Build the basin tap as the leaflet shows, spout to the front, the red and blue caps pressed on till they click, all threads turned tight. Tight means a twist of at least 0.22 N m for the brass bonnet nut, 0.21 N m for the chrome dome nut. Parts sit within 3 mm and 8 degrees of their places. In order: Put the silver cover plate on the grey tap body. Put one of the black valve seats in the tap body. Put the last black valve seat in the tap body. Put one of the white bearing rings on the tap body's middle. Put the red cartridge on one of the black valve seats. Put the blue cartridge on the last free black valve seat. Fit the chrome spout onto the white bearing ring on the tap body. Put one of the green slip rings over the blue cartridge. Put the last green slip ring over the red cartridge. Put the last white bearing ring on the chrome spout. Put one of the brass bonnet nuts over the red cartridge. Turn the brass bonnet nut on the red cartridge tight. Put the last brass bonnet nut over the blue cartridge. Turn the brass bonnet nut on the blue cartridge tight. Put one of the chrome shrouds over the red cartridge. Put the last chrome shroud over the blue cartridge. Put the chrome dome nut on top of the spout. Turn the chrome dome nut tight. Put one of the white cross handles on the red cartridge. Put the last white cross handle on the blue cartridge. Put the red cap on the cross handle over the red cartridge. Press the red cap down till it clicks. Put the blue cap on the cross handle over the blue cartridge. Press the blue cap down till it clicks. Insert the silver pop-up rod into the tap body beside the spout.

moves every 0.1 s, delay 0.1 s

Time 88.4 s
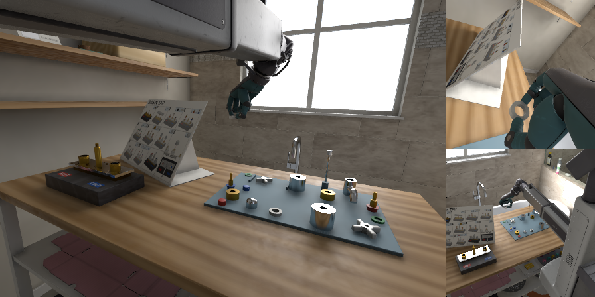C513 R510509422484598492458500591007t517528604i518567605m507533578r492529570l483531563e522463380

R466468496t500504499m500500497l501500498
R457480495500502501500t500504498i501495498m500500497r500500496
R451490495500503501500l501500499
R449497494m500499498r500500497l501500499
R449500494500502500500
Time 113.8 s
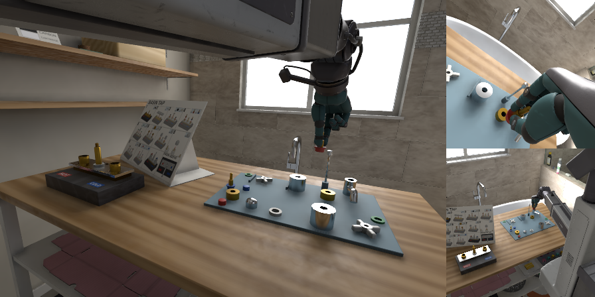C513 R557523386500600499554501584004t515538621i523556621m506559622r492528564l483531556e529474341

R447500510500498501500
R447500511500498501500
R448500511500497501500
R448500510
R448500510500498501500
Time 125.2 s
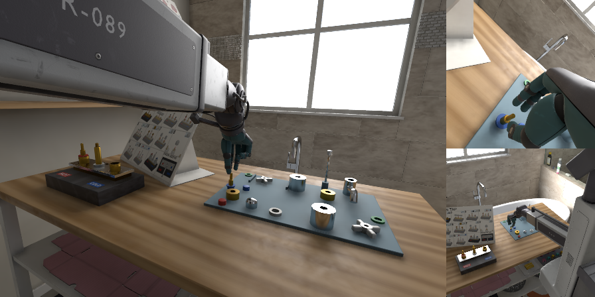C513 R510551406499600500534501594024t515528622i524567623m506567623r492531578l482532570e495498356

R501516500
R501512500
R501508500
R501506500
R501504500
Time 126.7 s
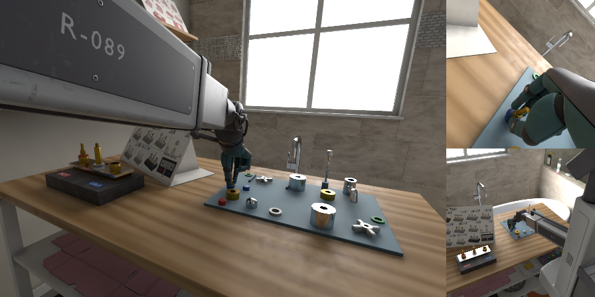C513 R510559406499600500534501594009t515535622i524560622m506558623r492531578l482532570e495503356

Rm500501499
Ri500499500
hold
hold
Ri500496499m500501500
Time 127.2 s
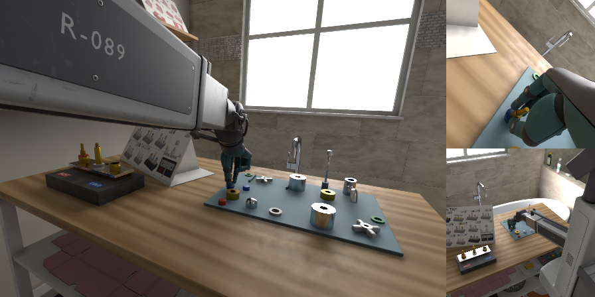C513 R510559406499600500534501594011t515534622i524559622m506559622r492531578l482532570e495503356

Ri500495499
hold
Rt500504499i499500500m500499500
Rt501509498i499499500m500497499r500499497l501500498
Rr500499496l502499496
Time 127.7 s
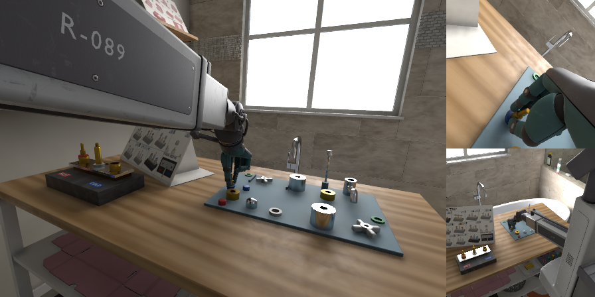C513 R510559406499600500534501594009t515534622i524556621m506559623r492531578l482532570e495503356

R501498500t501508497i499497499m500496498r500499496
R501494500t501509497i499495499m500495498r500499496l502499496
R499486500500499500500t501510496i499494498m500494497r500499496l501499496
R496477500500498500500r500499496l501499496
R489468500500496500500t501511496i499494498m500493498r500499496l501499496
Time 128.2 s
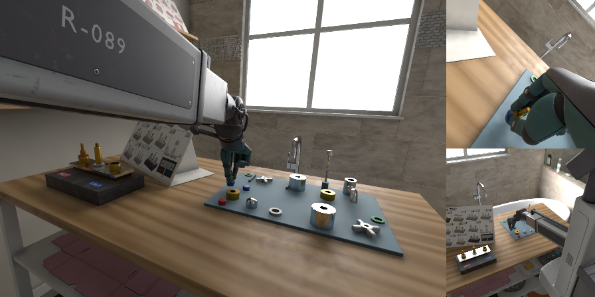C513 R509555406499600500533501594006t515537621i524555621m506559622r492530572l483530563e495501356

R480461499500493500500t501512496r500499496l501500497
R469463498500491500500t501513495m499493497r500499496
R459474497500491500500t501515494i498493498m499492496r500499496l500501498
R452486497500491501500t501515494m499491496r500500496
R449494498500491501500t501516494i498492498m500490496l500501499
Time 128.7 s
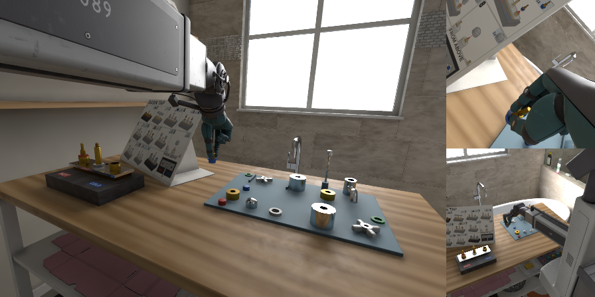C513 R490537405499600500518501598004t515537621i523554621m505558622r492528567l483530558e482486353

R447497498500491500500r500500497l500501499
R447498497500491500500r500500497
R447498497500491501500
R447498497500492501500
R448498497500492501500
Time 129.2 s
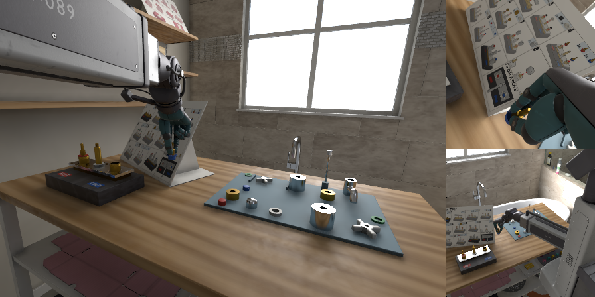C513 R460536404500600500502500600004t515537621i523554621m506558623r492528564l483531556e461484352

R449498497500491501500
R448498497500491501500
R447499497500492501500
R453502498500493501500i499495498m499489495
R464507498500494501500
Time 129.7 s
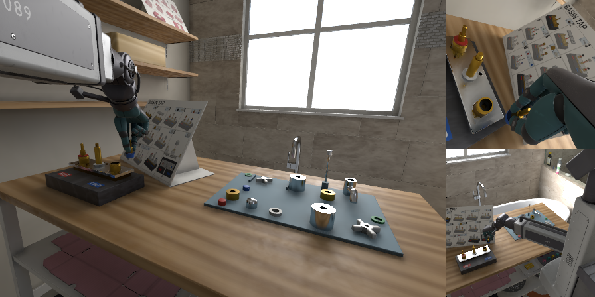C513 R431535403501600500486500599004t515537621i523554621m506558623r492528564l483531556e442484351

R478508499500496501500
R491504500
hold
hold
hold
R501503500502500499500
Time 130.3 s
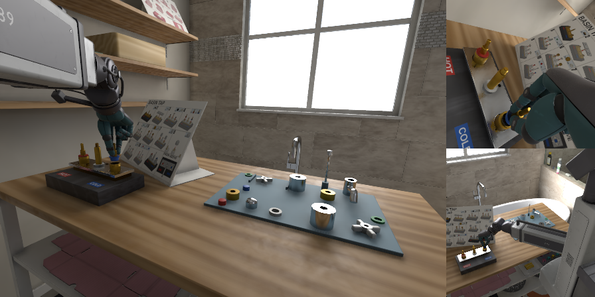C513 R425538403500600500483500599003t515537621i524553621m505558623r492528564l483531556e438486351

R500506499504500498500
R500506499
R501506500501500500500
hold
hold
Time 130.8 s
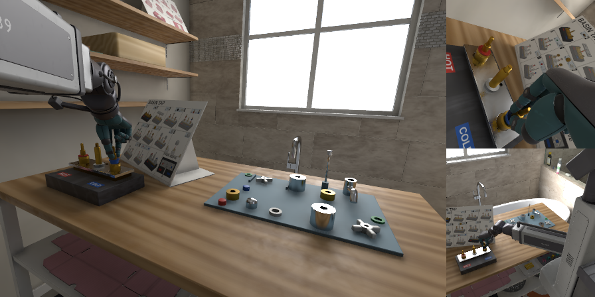C513 R425540403502600504483497598003t515537621i524553621m505558623r492528564l483531556e437489349

hold
R502503500
R502506500t500513495i499497499m501490495
R501507500t500512495m501491496
R501507500
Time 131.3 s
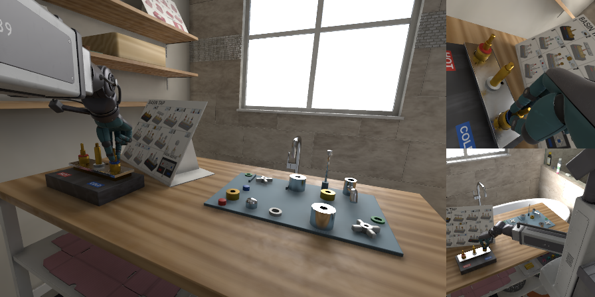C513 R425542403502600504483497598004t515537621i524553621m506558623r492528564l483531556e437490349

R501508500t500511496i499498499m500492496
R501509500
R501511500
R501513501t502511496i499496498m499493497
hold
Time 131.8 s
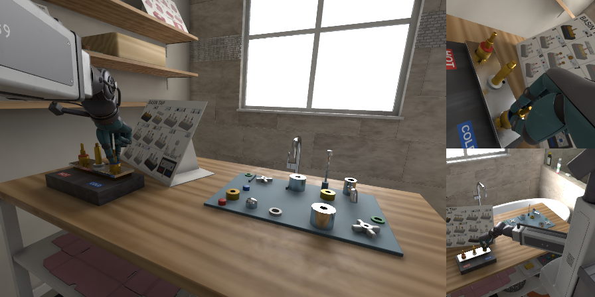C513 R425543403502600504483496598004t514538620i524554621m506560623r492528564l483531556e437491350

Ri499495499
Rt502510497m500492498
hold
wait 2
R501508501t501505499i499498500m500496499
R501504500t500501500i500501500m500501500r500501500
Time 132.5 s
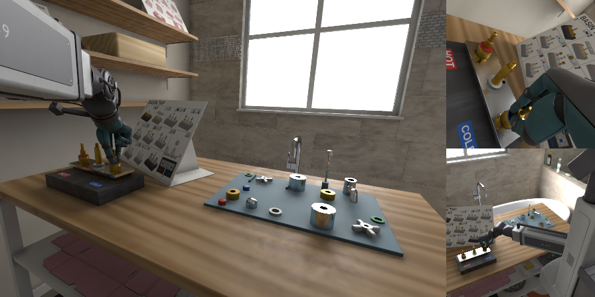C513 R425543403502600504483497598004t514537620i524553621m506559623r492528564l483531556e437491350

R502502500t500499500r500500501
R502500500i500501500m500501500r500499500
R502499500t500499499i500501500m500501500r500500499
R502498499i500501500m500502500r500500499
R502497500t500495500i500505501m500505500r500501500
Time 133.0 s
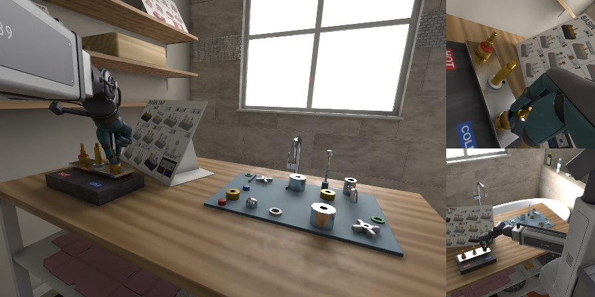C513 R425543403502600504483497598008t514535620i524555621m506561623r492528565l483531557e437491349

R501494500t500494501i500510502m500505500r499501506l499501504
R501484500i500512501l499500506
R503473500t501498501i500506500m501500500r499500504l500500509
R512467501t501496501i500504500m500503500r500502507l500501507
R523468501t501493501i500505500m500506500r500502506
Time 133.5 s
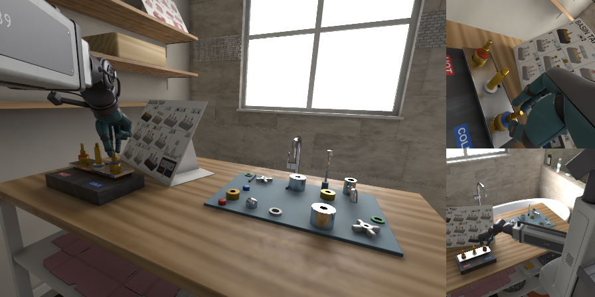C513 R425536403502600504483497598022t514530621i524567623m506566623r492529571l482531563e437485349

R537478501t500492500i500507500m500508500r500501503
R548489501t500494500r500501502l500500504
R553497501
R553500501499501500500i500501500l500500502
R553500501l500500501
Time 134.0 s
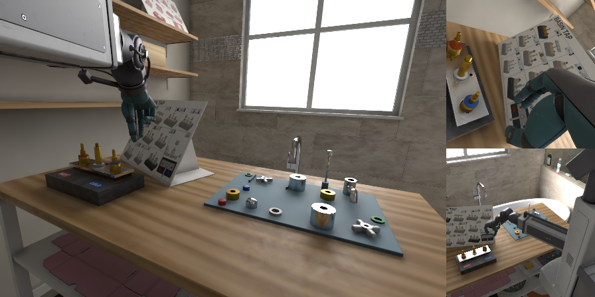C513 R445525402501600504483497598038t515521622i524574623m506574623r492531577l482532569e453477349

R553500501l500500501
R554501501
R554501501
R553501501499501500500
R553501501
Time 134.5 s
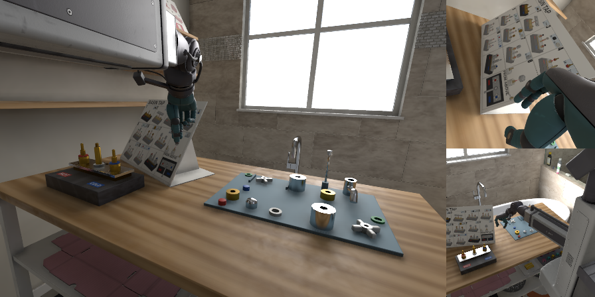C513 R477526402501600503483497599039t515521622i524574623m506575623r492532578l482532570e481477350

R553501501
R554500501
R554500501499501500500
R553501501
R553501500
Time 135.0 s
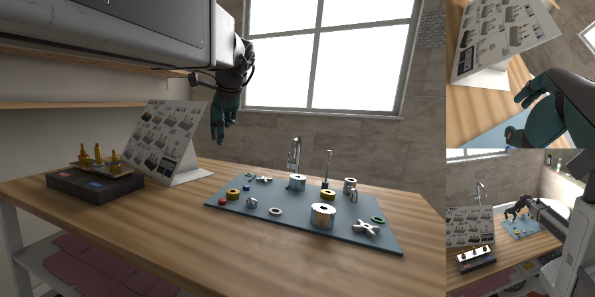C513 R502526402500600502484498599039t515521622i524574623m506575623r492532578l482532570e500477351

R553501500500501500500
R553501501
R553500501
R553500501499501499500
R553501500
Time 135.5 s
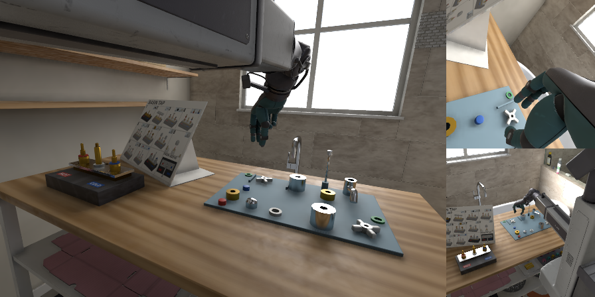C513 R531526402499600502485498599039t515521622i524574623m506575623r492532578l482532570e525477353

R553501501
R552501501
R553500501500501500500
R553500500
R552501501
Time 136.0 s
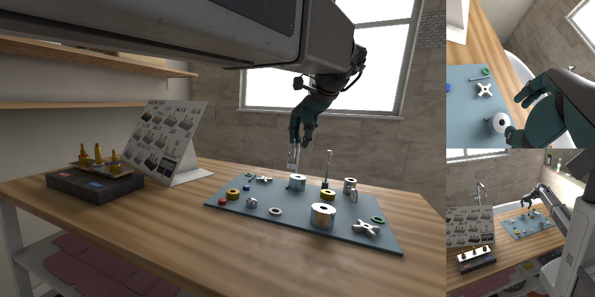C513 R560527402499600501486499599039t515521622i524574623m506575623r492532578l482532570e551477355

R552502501499501500500
R552506500
R549512500
R540525501
R529536501500501500500
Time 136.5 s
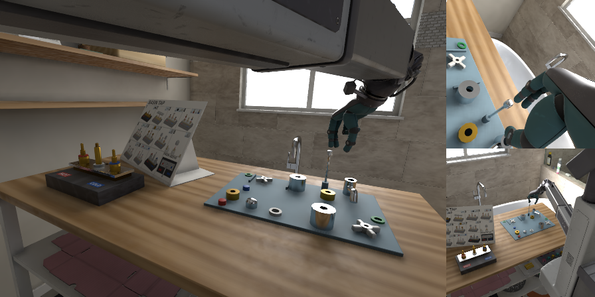C513 R588530401499600500487500599039t515521622i524574623m506575623r492532578l482532570e577479357

R518541500
R509537499
R504522500
R501507500
R500500500
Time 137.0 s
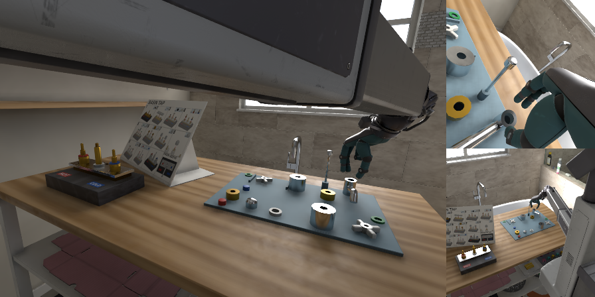C513 R597548401498600500488500599039t515521622i524574623m506575623r492532578l482532570e586495358

hold
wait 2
R500500500
R499500500
hold
hold
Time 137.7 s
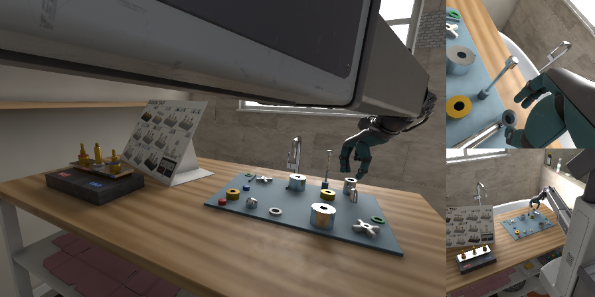C513 R597548401499600500488500599039t515521622i524574623m506575623r492532578l482532570e585495358

hold
R501508499
R501515499
R500514499
R500510500
R500506500
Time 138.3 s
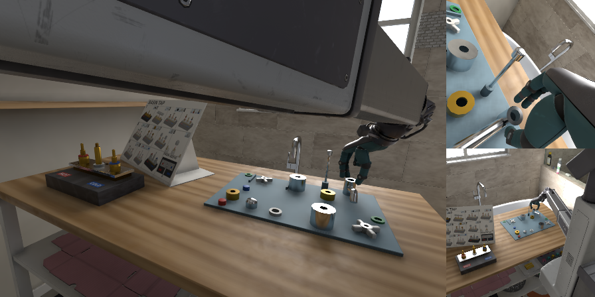C513 R597553401499600500488500599039t515521622i524574623m506575623r492532578l482532570e585500358

R500505500
hold
hold
Rt500502500i500497500m500498500
Rt500505500i500494500m500495500
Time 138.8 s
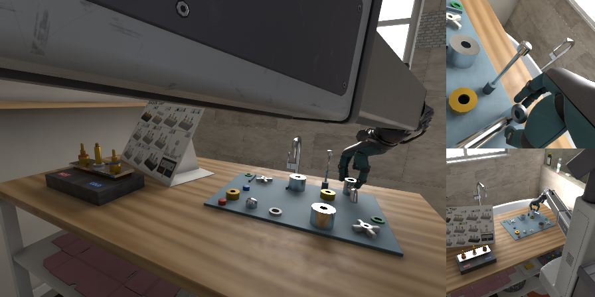C513 R597555401499600500488500599039t515521622i524574623m506575623r492532578l482532570e585501358

Ri500494500m500495500
Rt500504500i500494500m500495500
Rt500504500i500494500m500495500
Rt500504500i500494499m500495500
Rt500504500i500498500m500499500
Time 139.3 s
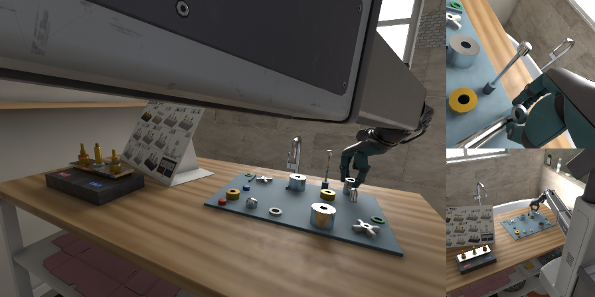C513 R597555401499600500488500599025t515527622i524566623m506568623r492532578l482532570e585501358

Rt500501500i499498500m500498500
Rt501511496i498493498m500493497r500499498l501500499
Rt502522492i498486497m499487495r500499496l501499496
Rt503528488i498483495m499484493l502499496
R501496500r500499496l502499496
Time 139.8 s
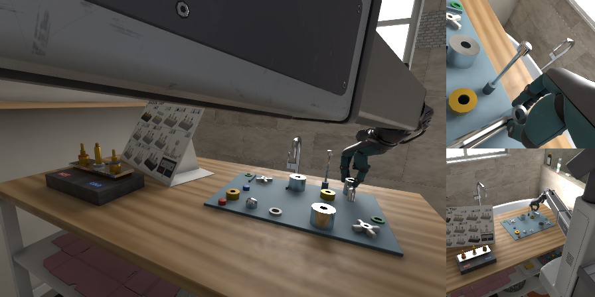C513 R597555401499600500488500599021t516529622i524563623m506566623r492531575l482531567e585501358

R501491500t503528488i497484495m500484493r500499496l502500496
R500486499r500499496l501499496
R500483500r500499496l501499496
R500482500r500499496l500500497
R499480500t503529487m498485494r500499496l500500498
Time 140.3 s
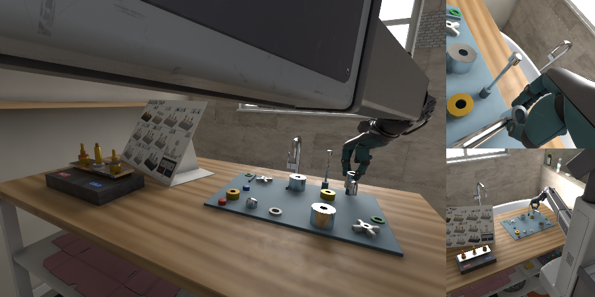C513 R597548401499600500488500599020t516529622i524562623m507565623r492529570l484530560e585495358

R494469501r500499496l500500498
R488459501499500500500r500499496l500500498
R484453501
R482451501
R481450501r500501497l501501500
